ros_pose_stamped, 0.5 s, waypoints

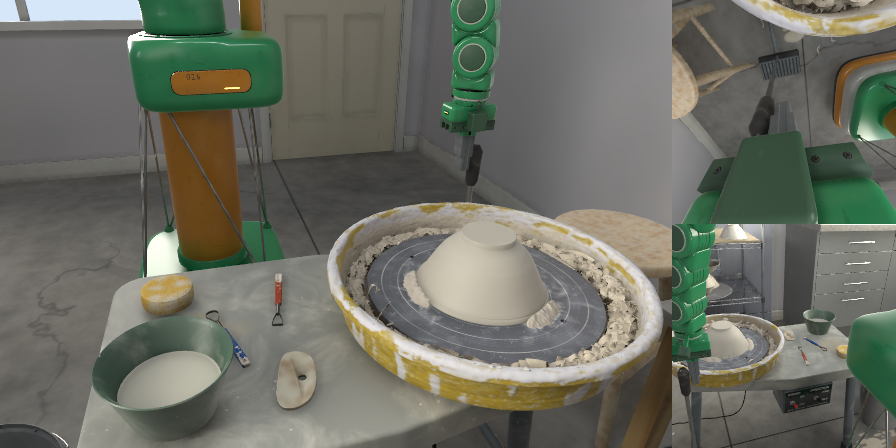R 345 522 636, -1 0 -100, 0 -100 0, 0. Camera 1195 17 966, -86 24 -44, 26 96 1
pose: {position: {x: 0.3451, y: 0.5215, z: 0.6362}, orientation: {x: 1.000, y: -0.002, z: -0.003, w: 0.001}}
gripper: {position: 0.0000}

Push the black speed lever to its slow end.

pose: {position: {x: 0.3457, y: 0.4913, z: 0.6655}, orientation: {x: 1.000, y: -0.001, z: -0.001, w: -0.002}}
gripper: {position: 0.0132}
